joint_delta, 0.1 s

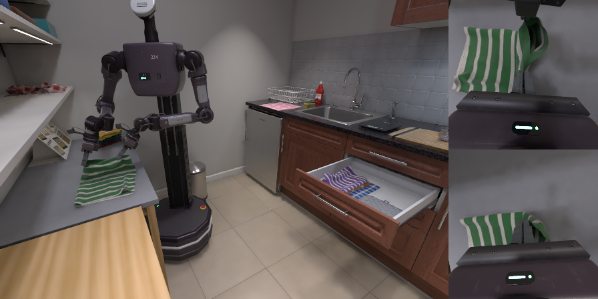R joints -15 30 -24 115 44 -82 51, 397 -305 884, 28 -33 -90, -86 -50 -8, 1. L joints -2 11 -64 102 7 -50 -3, 312 -169 881, 38 -54 -75, -86 -50 -8, 3. Torso joints 849. Base. Camera 1310 482 1356, -92 -8 -39, -8 100 -2

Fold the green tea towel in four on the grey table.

R553513468487498460511499 L496496542513450483517500 B500500500
